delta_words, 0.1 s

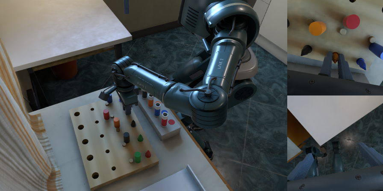R -74 505 1033, 0 100 0, -7 0 100, 110. L -57 687 558, 0 100 0, -43 0 90, 13. Base. Camera 727, 1 74 68, 100 -1 0

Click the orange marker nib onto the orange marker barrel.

L up 5 close 6 B500500500
